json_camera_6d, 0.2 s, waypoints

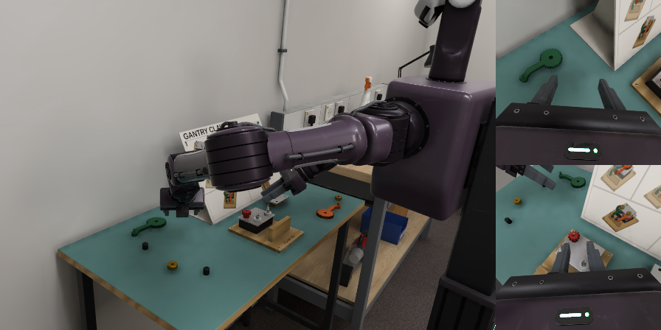R 55 93 1185, -81 56 16, -6 -35 94, 28. L -186 129 1109, -17 43 89, 98 0 19, 69. Base. Camera 604, 6 -94 -35
{"right": {"position": [0.055, 0.093, 1.185], "rotation": [-0.579, -0.753, -0.314, -0.056, -0.348, 0.936], "gripper": 0.028}, "left": {"position": [-0.186, 0.129, 1.109], "rotation": [-0.080, -0.903, 0.422, 0.982, 0.000, 0.186], "gripper": 0.069}, "base": [0.000, 0.000, 0.000]}

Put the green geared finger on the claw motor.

{"right": {"position": [0.081, 0.076, 1.235], "rotation": [-0.589, -0.745, -0.314, -0.056, -0.349, 0.935], "gripper": 0.028}, "left": {"position": [-0.226, 0.130, 1.144], "rotation": [0.020, -0.865, 0.501, 0.998, 0.050, 0.048], "gripper": 0.075}, "base": [0.000, 0.000, 0.000]}
